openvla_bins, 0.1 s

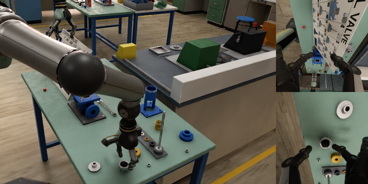R -47 255 978, -7 86 50, -55 -45 70, 55, tips 0 -37 145, 23 102 129, 0 36 146, -23 103 129. L -394 -304 1413, 8 95 31, 83 -23 51, 47, tips 0 33 145, 23 -103 129, 0 -32 147, -23 -103 129. Base. Camera 778, 7 -86 -50

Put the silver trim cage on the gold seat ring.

127 130 131 128 128 128 113 128 128 128 128 128 128 128 128 128 128 128 128 128 128 128 128 128 128 97 128 128 128 128 128 128 128 128 128 128 128 128 128 128 128
